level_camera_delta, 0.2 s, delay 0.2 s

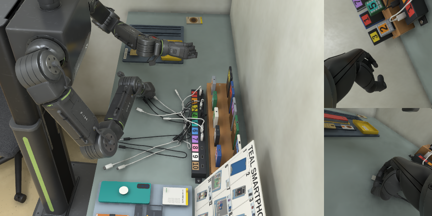R -75 1111 1184, -20 93 32, 84 0 54, 4, tips 14 27 90, 16 51 91, 5 37 58, -9 35 51, -18 34 46. L 125 939 1264, 64 30 70, -75 6 66, 13, tips 14 -22 90, 14 -57 91, 5 -36 62, -8 -34 56, -18 -33 50. Base. Camera 1109, 0 71 71, 100 0 0

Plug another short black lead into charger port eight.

R500500500500500500505t500496500i500504500m500500500r500500500l500499501 L500500500500500500500t499501500i500500500m500499500r500500500l501500500 B500500500
